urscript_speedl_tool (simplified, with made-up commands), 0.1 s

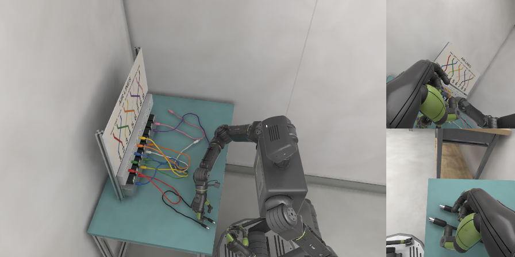R 45 1714 842, 38 89 -26, -57 0 -82, 17, tips 17 25 106, 17 69 108, 6 44 74, -10 40 66, -21 39 60. L 161 1497 693, -8 -9 99, 87 49 11, 17, tips 17 -25 106, 17 -69 108, 6 -44 75, -10 -40 66, -21 -39 59. Base. Camera 1746, -1 77 64, 100 2 0

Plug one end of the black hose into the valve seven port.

right: speedl(in_tool([0.001, 0.001, 0.027, 0.00, 0.00, 0.00]), a=5)
right: rq_move(210)
right: set_thumb([0.000, 0.000, 0.000])
right: set_index([0.000, -0.012, -0.003])
right: set_middle([0.000, 0.000, 0.000])
right: set_ring([0.000, 0.000, 0.000])
right: set_little([0.000, 0.000, 0.000])
left: speedl(in_tool([0.000, 0.000, 0.000, 0.00, 0.00, 0.00]), a=5)
left: rq_move(210)
left: set_thumb([0.000, 0.000, 0.000])
left: set_index([0.000, 0.000, 0.000])
left: set_middle([0.000, 0.000, 0.000])
left: set_ring([0.000, 0.000, 0.000])
left: set_little([0.000, 0.000, 0.000])
set_base([0.000, 0.000, 0.00])
